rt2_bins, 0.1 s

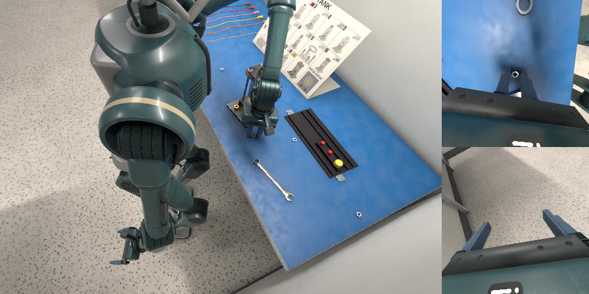R -183 -311 478, -82 -1 -57, -1 100 0, 110. L 326 -2 912, 1 0 -100, -100 6 -1, 21. Base. Camera 165 -491 1568, 6 55 -84, 100 2 9

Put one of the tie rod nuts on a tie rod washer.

0 128 128 128 128 128 128 0 128 128 128 128 128 128 232 128 128 128
